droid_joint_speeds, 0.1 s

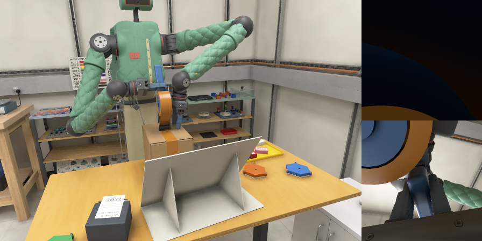R joints 24 22 -23 115 102 -59 106, 682 8 403, 3 100 0, -91 3 -42, 22. L joints 101 32 -124 109 94 -52 -19, 706 59 217, -1 -15 -99, -100 3 0, 69. Torso joints 828. Base. Camera 1733 -239 570, -91 29 -30, 31 95 -3

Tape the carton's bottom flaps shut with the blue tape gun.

[-0.32, 0.07, 0.01, 0.40, -0.21, 0.16, -0.36, 1.00, 0.00, 0.00, 0.00, -0.01, 0.00, 0.00, 0.00, 0.37, 0.000, 0.000, 0.000, 0.00]
